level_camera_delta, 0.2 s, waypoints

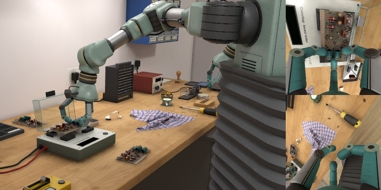R 296 295 1457, -37 89 27, 72 46 -52, 9, tips 0 0 147, 16 9 109, -16 10 108. L -203 389 1154, -18 98 -4, -98 -18 -4, 33, tips 0 32 134, 24 -13 131, -13 -6 132. Camera 1215, 1 23 97, 100 -4 0

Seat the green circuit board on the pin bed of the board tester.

R500500500500500500501t500500500i500500500m500500501 L501504502500499500485t500487492i491509494m506506495
